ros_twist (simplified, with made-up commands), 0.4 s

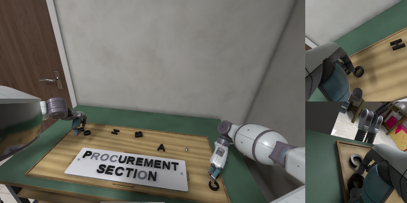R 508 -580 16, 0 0 -100, -74 68 0, 23, tips 24 27 134, 25 88 135, 9 54 84. L 723 205 116, 0 0 -100, -100 -1 0, 28, tips 24 -24 134, 25 -92 135, 9 -54 93. Base. Camera 28 -204 689, 89 -4 -46, -2 -100 5

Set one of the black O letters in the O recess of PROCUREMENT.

right_twist: {linear: {x: 0.003, y: 0.024, z: 0.049}, angular: {x: 0.00, y: 0.00, z: -0.04}}
right_gripper: {position: 0.008}
right_thumb: {thumb_x: 0.000, thumb_y: 0.000, thumb_z: 0.000}
right_index: {index_x: 0.000, index_y: 0.000, index_z: 0.000}
right_middle: {middle_x: 0.000, middle_y: 0.003, middle_z: -0.010}
left_twist: {linear: {x: 0.000, y: 0.000, z: 0.000}, angular: {x: 0.00, y: 0.00, z: 0.00}}
left_gripper: {position: 0.029}
left_thumb: {thumb_x: 0.000, thumb_y: 0.000, thumb_z: 0.000}
left_index: {index_x: 0.000, index_y: 0.000, index_z: 0.000}
left_middle: {middle_x: 0.000, middle_y: 0.000, middle_z: 0.000}
cmd_vel: {linear: {x: 0.000, y: 0.000}, angular: {z: 0.000}}
